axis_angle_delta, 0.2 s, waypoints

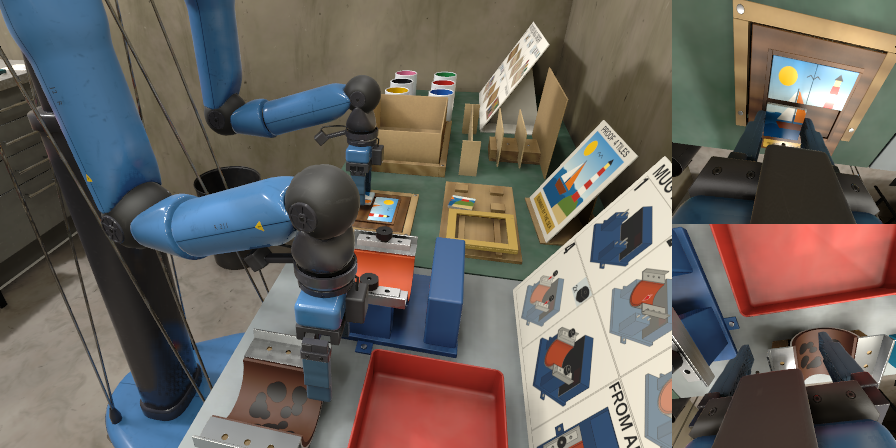R 423 -321 76, 0 0 -100, 0 -100 0, 94. L 373 196 36, 0 0 -100, -4 -100 0, 51. Base. Camera 531 -711 521, -20 83 -52, 98 22 -3

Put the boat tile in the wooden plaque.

right position: 0.0 0.0 0.0
left position: 0.0 0.0 -0.1; rotation: -0.19 0.47 0.86 0.1; gripper: 4.8
